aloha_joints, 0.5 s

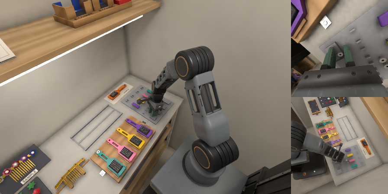R joints 21 36 115 20 39 -108, 434 -103 32, -4 25 -97, 94 -33 -13, 25. Torso joints 493. Base. Camera 89 321 759, 47 -49 -73, -71 -70 1
[0.372, 0.625, 2.001, 0.348, 0.677, -1.879, 0.27, 0.493, 0.000, 0.000, 0.000]

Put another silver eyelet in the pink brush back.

[0.373, 0.627, 2.001, 0.349, 0.676, -1.880, 0.00, 0.493, 0.000, 0.000, 0.000]
